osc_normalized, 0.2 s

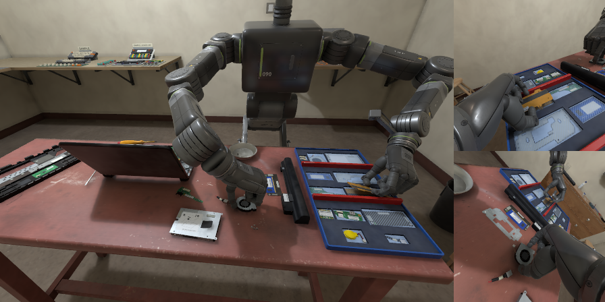R 613 -101 15, 0 2 -100, -27 96 2, 30, tips 15 12 124, 15 69 125, 6 45 64, -10 41 58, -22 42 52. L 551 212 17, 19 -52 -84, -96 9 -27, 17, tips 17 -24 107, 17 -67 108, 6 -44 68, -10 -41 60, -21 -40 55. Base. Camera 976 -108 399, -84 -10 -54, -11 99 -2

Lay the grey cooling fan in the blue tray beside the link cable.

[0.000, 0.000, 0.000, 0.000, 0.000, 0.000, 0.70, 0.000, 0.000, 0.000, 0.000, 0.000, 0.000, 0.000, 0.000, 0.000, 0.000, 0.000, 0.000, 0.000, 0.000, 0.000, 0.000, 0.000, 0.000, 0.000, 0.000, 0.000, 0.58, -0.007, 0.013, 0.002, -0.005, -0.015, 0.000, 0.000, 0.000, 0.000, 0.000, 0.000, 0.000, 0.000, 0.000, 0.000, 0.000, 0.000, 0.000]
